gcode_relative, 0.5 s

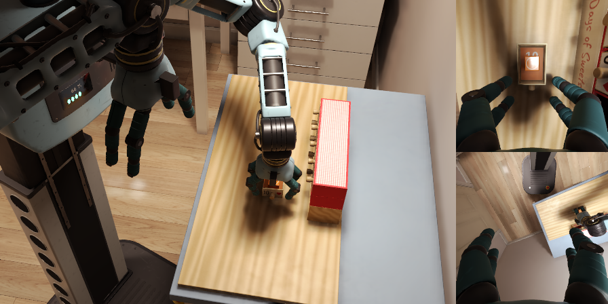R 335 -93 1312, 0 0 -100, 0 100 0, 112, tips 19 -66 131, 19 66 131, -19 66 131, -19 -66 131. L 379 235 866, -7 16 -98, 92 40 0, 60, tips 18 38 131, 19 -38 131, -19 -38 131, -19 38 131. Base. Camera 718 -492 1873, -36 56 -74, 85 53 -1

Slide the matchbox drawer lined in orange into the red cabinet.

T2 G91 G1 X-0.3 Y0.7 Z-18.8 A0.0 B0.0 C0.3 S46.1
T2 M100 (thumb) 0.0 -8.2 0.0
T2 M100 (index) 0.0 5.5 0.0
T2 M100 (middle) 0.0 5.4 0.0
T2 M100 (ring) 0.0 -5.8 0.0
